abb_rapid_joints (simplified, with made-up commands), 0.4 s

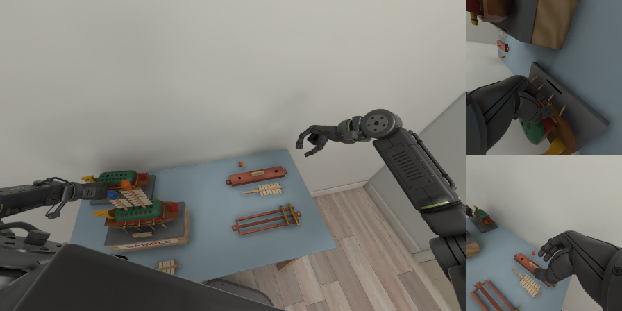R joints 48 34 -42 85 84 -69 0, 550 -98 327, -32 38 -87, 77 64 0, 22, tips 13 22 104, 20 57 106, 5 57 105, -8 33 56, -18 33 50. L joints 14 75 -70 54 -3 34 5, 338 621 83, 43 42 -80, -32 90 30, 0, tips 12 -32 104, 13 -49 105, 6 -38 52, -9 -36 47, -18 -35 42. Torso joints 925. Base. Head 15 52. Camera 126 21 787, 59 15 -79, 25 -97 0
T_ROB_R: MoveAbsJ [47.5,34.3,-42.5,85.3,84.1,-69.1,0.2], v10, fine, tool0;
T_ROB_R: g_MoveTo 22.0;
T_ROB_R: Set_thumb [12.8,22.0,104.2];
T_ROB_R: Set_index [20.4,56.8,105.7];
T_ROB_R: Set_middle [4.7,56.5,105.0];
T_ROB_R: Set_ring [-8.2,33.5,55.7];
T_ROB_R: Set_little [-17.6,32.5,50.2];
T_ROB_L: MoveAbsJ [14.1,74.8,-69.6,53.7,-2.8,33.6,5.0], v10, fine, tool0;
T_ROB_L: g_MoveTo 0.0;
T_ROB_L: Set_thumb [12.5,-32.3,104.2];
T_ROB_L: Set_index [13.2,-49.1,105.2];
T_ROB_L: Set_middle [5.7,-38.1,52.4];
T_ROB_L: Set_ring [-8.8,-35.7,46.6];
T_ROB_L: Set_little [-18.3,-35.3,42.5];
Set_torso [924.5];
Set_base [0.0,0.0,0.0];
Set_head [14.5,52.1];

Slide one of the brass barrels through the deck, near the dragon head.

T_ROB_R: g_MoveTo 21.9;
T_ROB_R: Set_thumb [12.6,22.2,104.2];
T_ROB_R: Set_index [20.3,57.5,105.7];
T_ROB_R: Set_ring [-8.3,33.4,55.6];
T_ROB_R: Set_little [-17.8,33.0,49.8];
T_ROB_L: MoveAbsJ [17.4,72.9,-70.8,50.2,-6.2,35.2,7.9], v40, fine, tool0;
T_ROB_L: Set_thumb [13.9,-41.3,101.2];
T_ROB_L: Set_index [14.4,-40.8,102.5];
T_ROB_L: Set_middle [5.7,-38.1,52.3];
T_ROB_L: Set_ring [-9.0,-35.9,46.5];
T_ROB_L: Set_little [-17.9,-35.3,42.4];
